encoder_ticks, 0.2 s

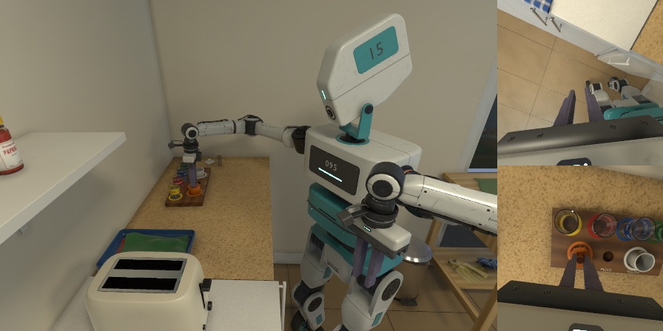R joints 69 81 -63 82 84 -93 32, 426 -571 75, 4 -3 -100, -53 -85 0, 16. L joints 145 68 -118 134 -60 95 -119, 289 269 198, 0 0 -100, -1 -100 0, 24. Torso joints 396. Base. Camera 741 542 729, -43 -78 -45, -87 49 -3
2828,2969,1336,2983,3005,988,2415,16,3695,2827,707,3570,1362,3127,697,24,396,0,0,2048

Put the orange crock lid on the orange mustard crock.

2825,2969,1335,2983,3005,993,2415,11,3694,2826,707,3570,1362,3127,697,24,396,0,0,2048
